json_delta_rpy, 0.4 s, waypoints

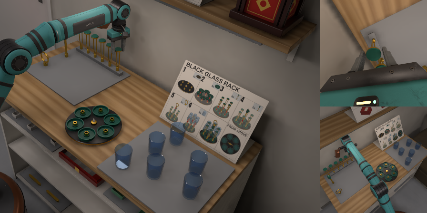R 901 -309 154, 0 0 -100, -91 42 0, 49. Base. Camera -449 -1083 1064, 73 27 -63, 43 -90 11

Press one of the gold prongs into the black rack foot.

{"arm": {"position": {"x": 0.2, "y": 0.1, "z": -0.7}, "rotation": {"roll": 0.1, "pitch": 0.0, "yaw": 0.5}, "grip": 0.08}, "base": {"forward": -0.1, "left": -0.1, "turn_left": 0.0}}
